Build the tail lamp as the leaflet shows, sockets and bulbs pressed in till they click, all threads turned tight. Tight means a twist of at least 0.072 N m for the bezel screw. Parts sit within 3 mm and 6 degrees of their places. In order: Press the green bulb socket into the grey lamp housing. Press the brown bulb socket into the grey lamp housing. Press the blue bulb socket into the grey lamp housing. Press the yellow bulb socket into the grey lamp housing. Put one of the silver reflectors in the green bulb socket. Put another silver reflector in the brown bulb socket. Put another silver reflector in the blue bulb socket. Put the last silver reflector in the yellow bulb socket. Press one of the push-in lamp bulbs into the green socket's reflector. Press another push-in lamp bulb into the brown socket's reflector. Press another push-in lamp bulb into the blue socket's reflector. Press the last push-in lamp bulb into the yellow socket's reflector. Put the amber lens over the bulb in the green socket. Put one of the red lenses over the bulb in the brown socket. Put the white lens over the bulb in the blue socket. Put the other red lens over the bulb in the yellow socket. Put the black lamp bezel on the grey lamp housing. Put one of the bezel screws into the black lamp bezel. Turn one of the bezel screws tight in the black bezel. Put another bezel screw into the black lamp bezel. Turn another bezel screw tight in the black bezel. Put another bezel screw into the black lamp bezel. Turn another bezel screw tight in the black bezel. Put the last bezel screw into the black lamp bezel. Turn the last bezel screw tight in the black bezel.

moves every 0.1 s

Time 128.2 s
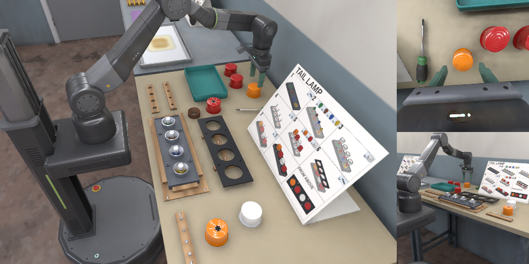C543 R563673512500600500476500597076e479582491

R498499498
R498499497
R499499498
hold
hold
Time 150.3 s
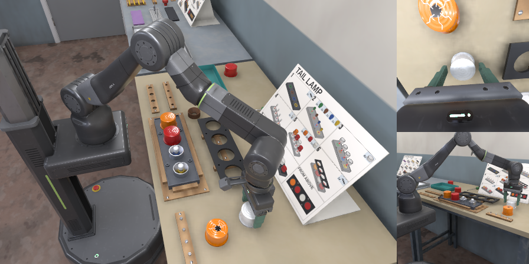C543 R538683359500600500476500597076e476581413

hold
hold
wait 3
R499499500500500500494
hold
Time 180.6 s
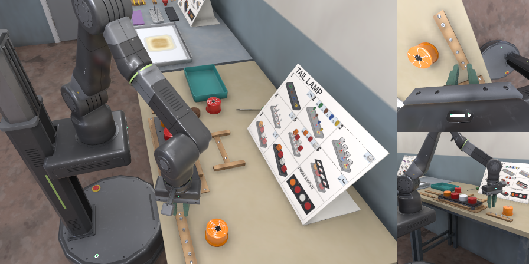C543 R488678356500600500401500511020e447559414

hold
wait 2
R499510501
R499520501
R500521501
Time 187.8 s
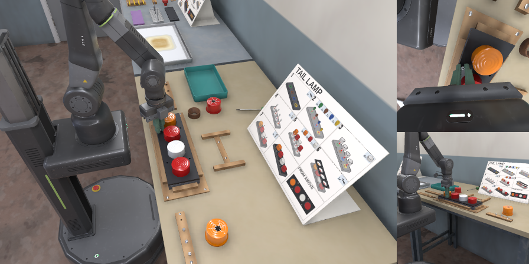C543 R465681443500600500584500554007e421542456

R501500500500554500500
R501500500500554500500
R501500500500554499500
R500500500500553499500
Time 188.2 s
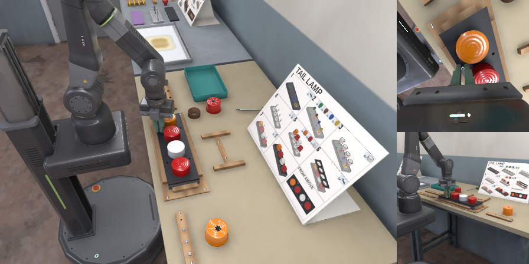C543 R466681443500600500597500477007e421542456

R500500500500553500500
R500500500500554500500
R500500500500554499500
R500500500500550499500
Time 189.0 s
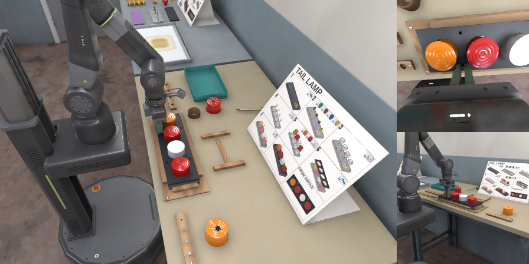C543 R466681443500600500525500403007e421542456

R500500500500500500510
R500500500500500500507
hold
hold
hold
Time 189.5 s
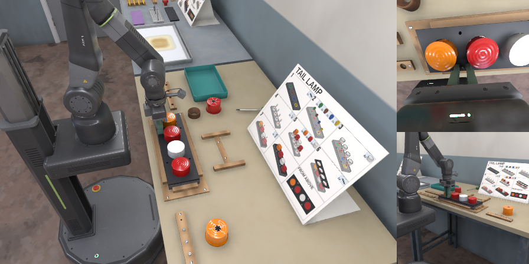C543 R466681443500600500525500403014e421542456

hold
R499500500500496500500
R499500500500477500500
R500500500500456500500
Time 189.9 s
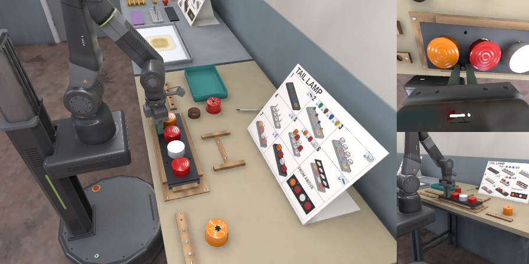C543 R466681443500600500539500408014e421542456

R500500500500446500500
R500500500500444500500
R500499500500444500500
R500499500500444500500
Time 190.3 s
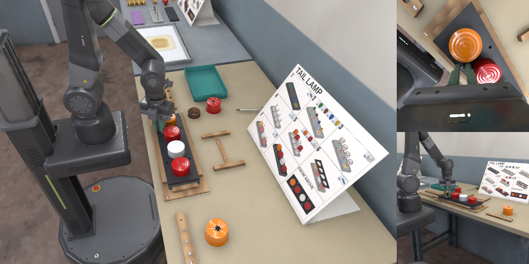C543 R466681442500600500597500475014e421542456

R499500500500444500500
R499500500500444500500
R500500500500444500500
R500500500500444500500
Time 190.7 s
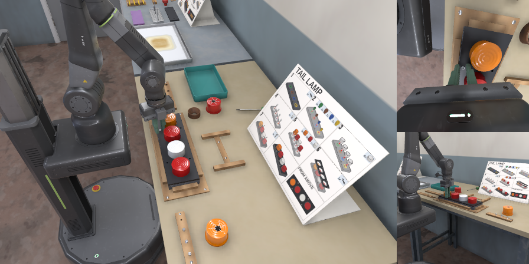C543 R466681442500600500583500556014e421542456

R500500500500444500500
R500499501500444500500
R500499501500444500500
R499500500499444499500
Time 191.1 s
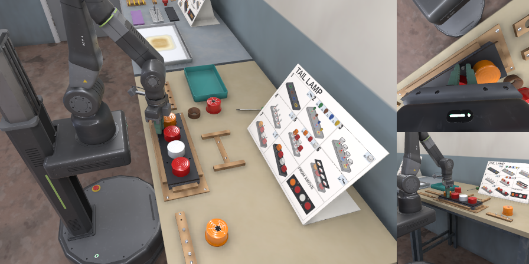C543 R466681443500600500514500599014e421542456

R499500500500444499500
R500500500500444500500
R501499500499444500500
R500500500499444500500
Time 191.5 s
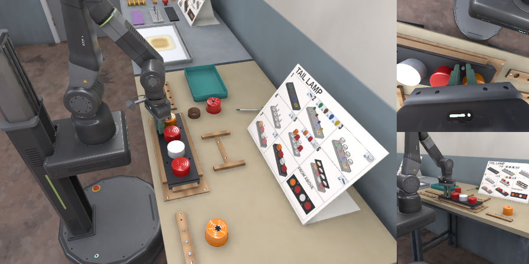C543 R466681442501600500445500583014e421542456

R499500500500444500500
R499500500500444500500
R500499500500444500500
R500499500499444500500
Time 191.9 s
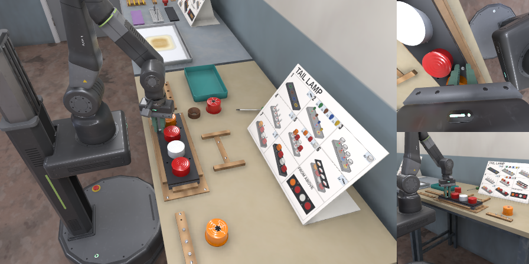C543 R466681442500600500400500504014e421542456

R500500500499444500500
R499500501500444500500
R500500500500444500500
R500499500500444500500
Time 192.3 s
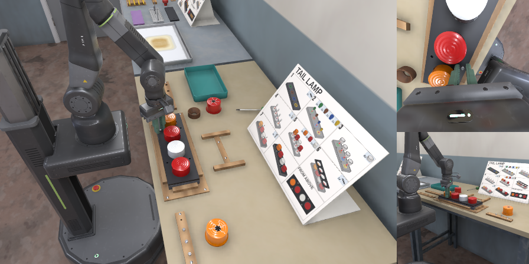C543 R466681442500600500430500429014e421542456

R500499500500444500500
R500500500500448500500
R500500500500467500500
R500500500500488500500
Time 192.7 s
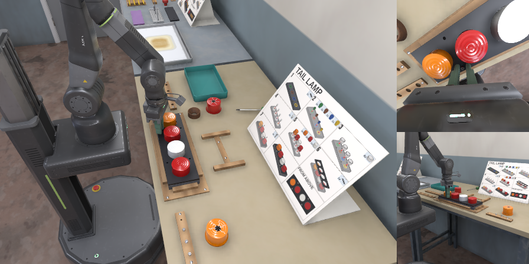C543 R466681442500600500483500401014e421542456

hold
hold
R499500501500500500485
hold
hold
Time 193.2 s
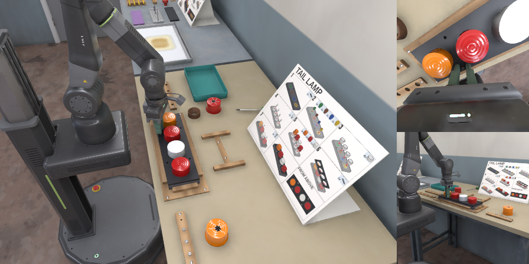C543 R466681443500600500484500401008e421542456

hold
hold
hold
R500500500500513500500
R500500500500535500500
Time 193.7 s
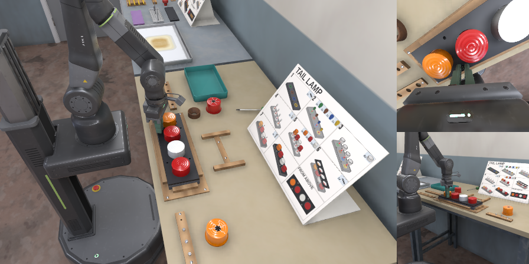C543 R466681443500600500476500403007e421542456

R500500500500550500500
R500500499500555500500
R500500499500556500500
R500500500500556500500
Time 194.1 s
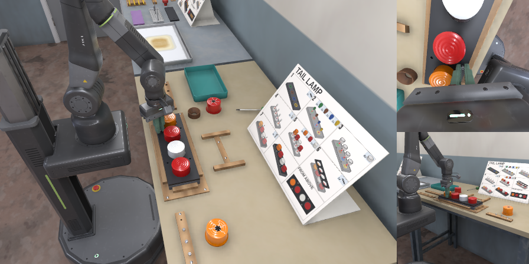C543 R466681442500600500415500448007e421542456

R500500500500556500500
R500500500500556500500
R500500500500556500500
R499500500500556500500
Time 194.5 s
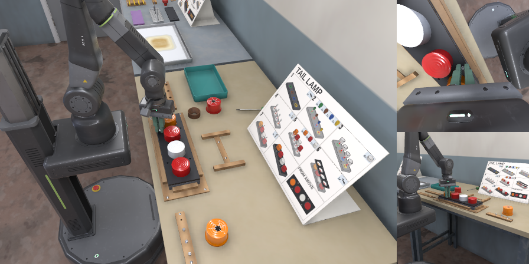C543 R466681442500600500404500529007e421542456

R499500500500556500500
R499500500500556500500
R499500501500556500500
R499500501500556500500
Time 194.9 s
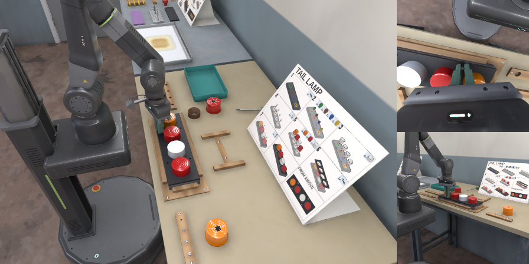C543 R466681442500600500457500590007e421542456

R499500501500556500500
R500500501500556500500
R500500501500556500500
R500500501500556500500
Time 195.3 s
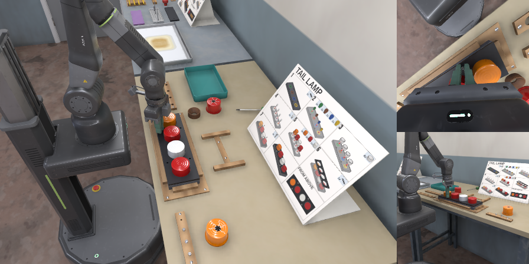C543 R466681443500600500538500592007e421542456

R500500501500556500500
R500500501501556499500
R500500501501556499500
R500500501500556500500
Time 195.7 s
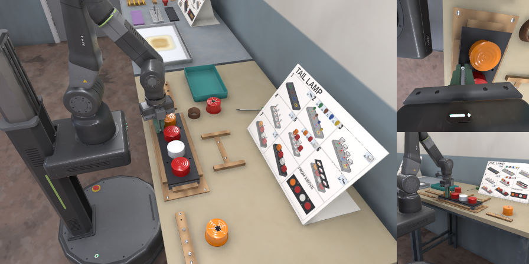C543 R466681443500600500594500534007e421542456

R500500501500556500500
R500500501501557500500
R500500501501557500500
R500500501500556500500
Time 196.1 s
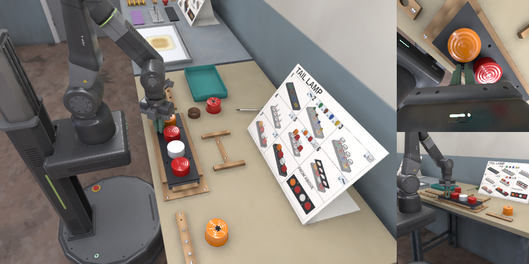C543 R465681443500600500588500452007e421542456

R501500501500556500500
R501500501500556499500
R501500501500543499500
R500500500500521500500
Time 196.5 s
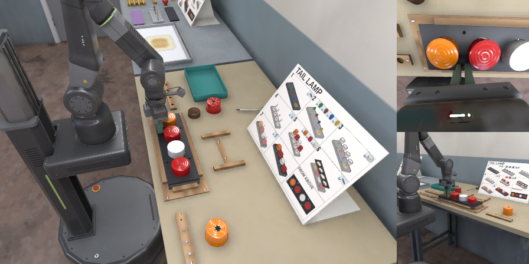C543 R466681443500600500530500405007e421542456

R500500500500506500500
hold
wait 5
R500500500500500500510
R500500500500500500507
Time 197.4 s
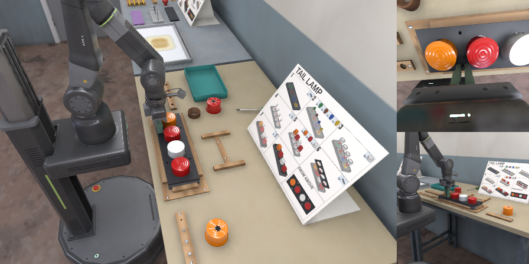C543 R466681443500600500525500403007e421542456

hold
hold
R500500500
hold
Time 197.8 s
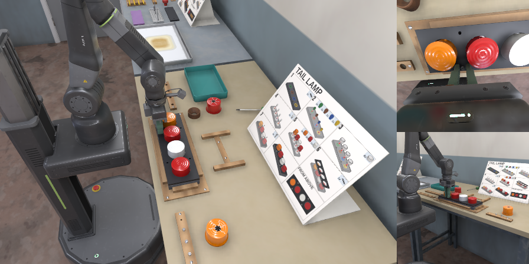C543 R466681443500600500525500403014e421542456

R500500500500487500500
R500500500500465500500
R500500500500450500500
R499500500500445500500
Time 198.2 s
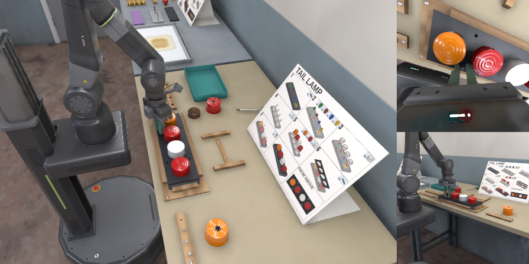C543 R466681442500600500572500430014e422542456

R499500500500444500500
R500500500500444500500
R500500500500444500500
R500500500500444500500
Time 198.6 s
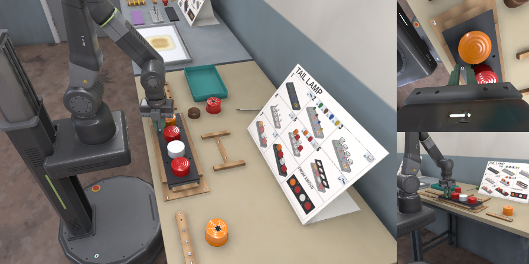C543 R466681442500600500600500506014e422542456

R500499501500444500500
R500499501500444500500
R499500500500444500500
R499500500500444500500
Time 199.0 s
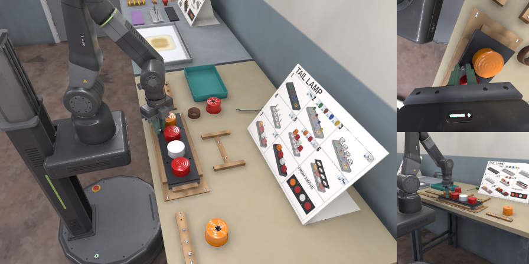C543 R466681443500600500570500571014e421542456

R500500500500444500500
R500500500499444500500
R500500500499444500500
R500500500500444500500
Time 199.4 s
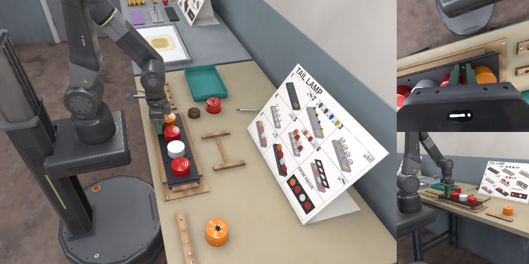C543 R466681443500600500483500599014e422542456

R500500500500444500500
R499500500500444500500
R499499500500444500500
R500499500500444500500
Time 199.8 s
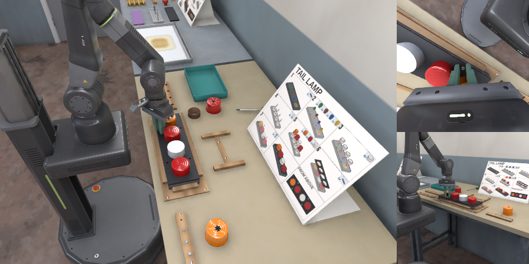C543 R466681442500600500416500554014e422542456

R500500500499444500500
R500500501499444500500
R500500501500444500500
R500500500500444500500
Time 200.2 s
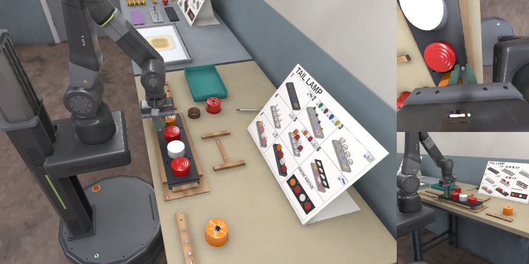C543 R466681443500600500404500473014e422542456

R499500499500444500500
R499500500500444500500
R500499500500444500500
R500499500500444500500
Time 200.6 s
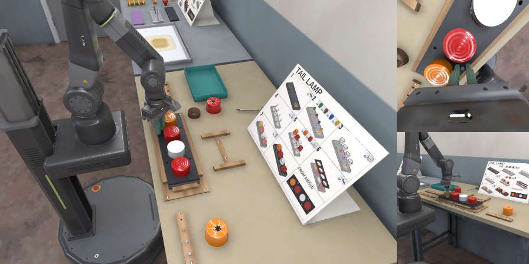C543 R466681442500600500455500410014e422542456

R500500500500456500500
R500500501500478500500
hold
hold
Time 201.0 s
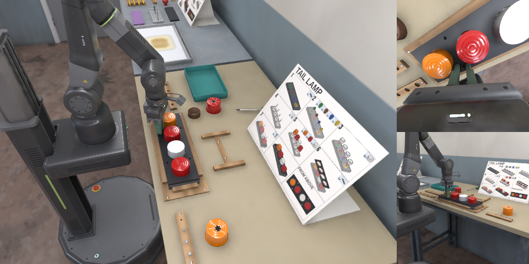C543 R466681443500600500484500401014e422542456

hold
R499500500500500500485
hold
R500500500
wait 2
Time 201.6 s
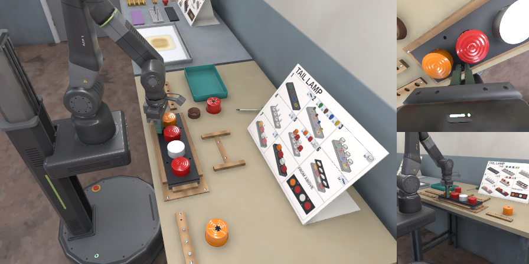C543 R466681443500600500484500401007e422542456

hold
R500500500500513499500
R500500500500535499500
R500500500500550500500
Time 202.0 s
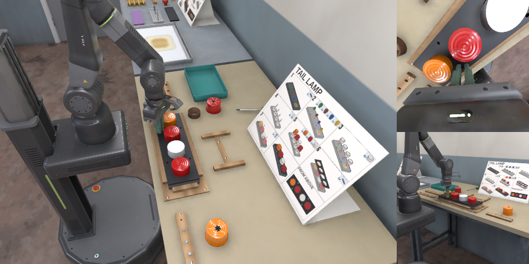C543 R466681443501600500452500412007e421542456

R500500499500555500500
R500500499500556500500
R500500500500556500500
R500500500500556500500
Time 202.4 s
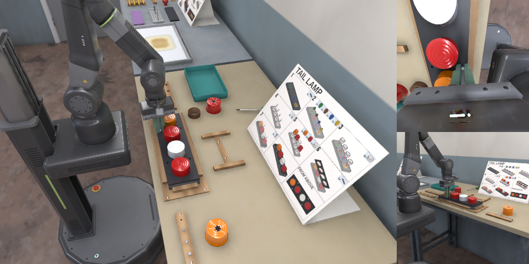C543 R466681442500600500403500477007e422542456

R500500500500556500500
R500500500500556500500
R499500500500556500500
R499500500500556500500
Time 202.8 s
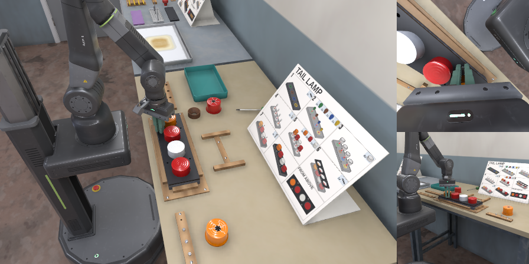C543 R466681442500600500418500557007e422542456

R499500500500556500500
R499500500500557500500
R499500500500557499500
R499500500500556499500
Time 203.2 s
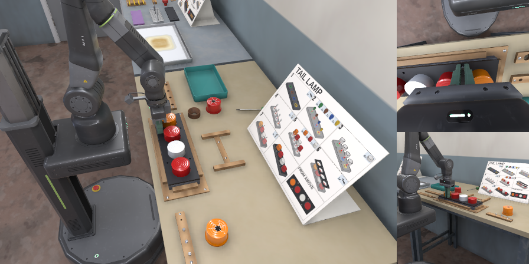C543 R466681442501600500488500599007e421542456

R499499501500556500500
R500499501501556500500
R500499501501556500500
R500499500500556500500
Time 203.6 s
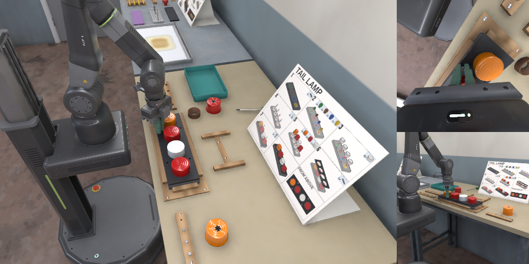C543 R466681443500600500565500576007e421542456

R500499500500556500500
R500499500500556500500
R500499500500556500500
R500499500500556500500
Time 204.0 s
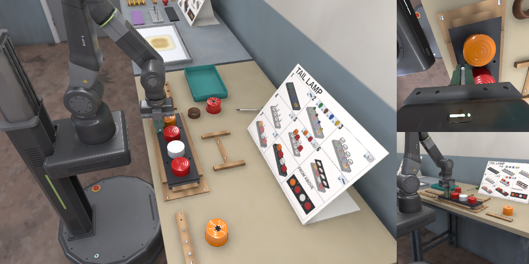C543 R466681443500600500600500502007e422542456

R500499500500556499500
R500499500500556499500
R500499500500556499500
R501499500500556500500
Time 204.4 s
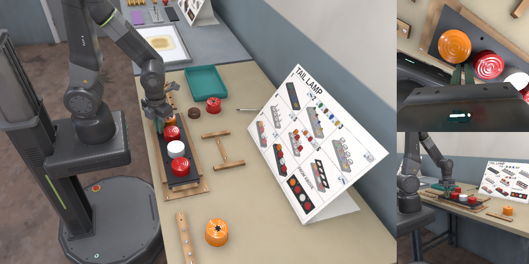C543 R466681443500600500569500427007e422542456

R501499500500556500500
R500499500500544500500
R500499500500521499500
hold
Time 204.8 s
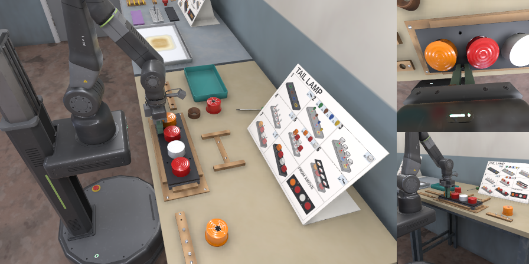C543 R466681443500600500525500403007e422542456

hold
R500499500500500500500
hold
R500499500500500500510
R500499500500500500507
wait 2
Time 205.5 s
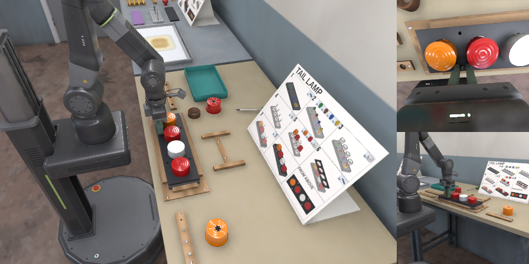C543 R466681442500600500525500403014e422542456

R499500500500487500500
R499500500500465500500
R499500501500450500500
R500500501500445500500
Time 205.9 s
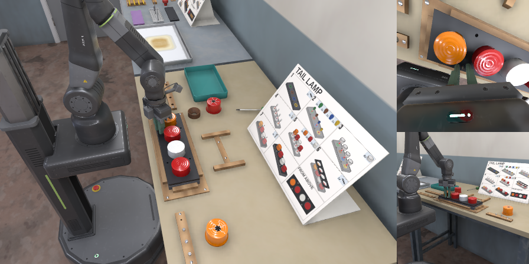C543 R466681443500600500572500430014e421542456

R500500500500444500500
R500500500500444500500
R500500500500444500500
R500499500500444500500
